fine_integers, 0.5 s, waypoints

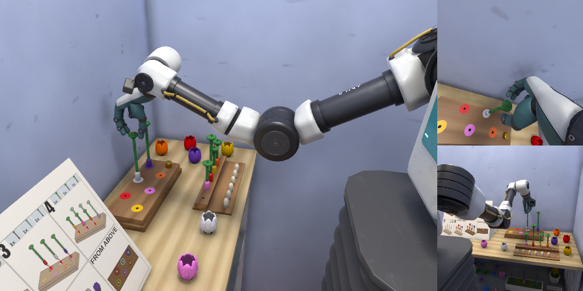R 672 -295 195, 0 0 -100, 96 -29 0, 39, tips 15 20 124, 24 73 125, 7 74 126, -10 41 64, -21 39 58. Base. Camera 292 452 597, 16 -86 -48, -98 -20 3
67205,-29530,19483,25241,18663,-4,3867,1531,1979,12441,2354,7303,12544,651,7388,12567,-1000,4104,6386,-2146,3944,5830,0,0,0

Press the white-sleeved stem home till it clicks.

65449,-28995,20764,25242,18664,-6,3901,1547,1935,12455,2357,7318,12489,650,7383,12546,-997,4000,6549,-2118,3929,5875,1,-4,1
